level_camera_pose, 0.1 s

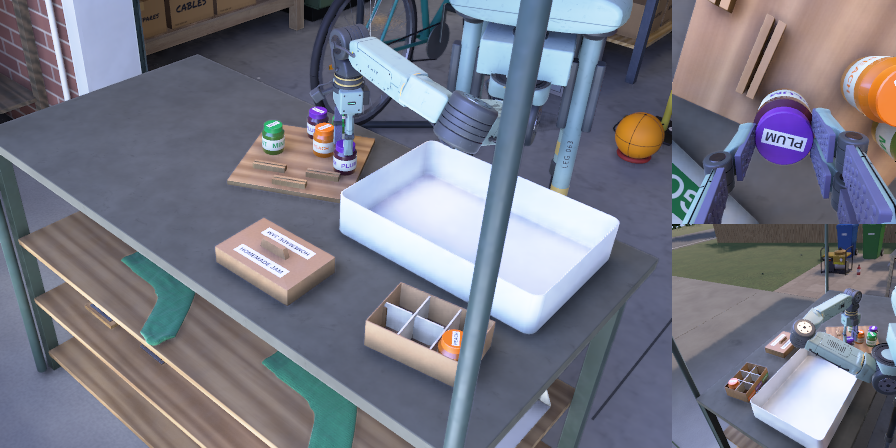R 48 868 1546, 0 100 0, -20 0 98, 44. Base. Camera 957, 2 58 81, 100 -3 0
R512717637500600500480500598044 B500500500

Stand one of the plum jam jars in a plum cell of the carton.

R512714636500600500480500598036
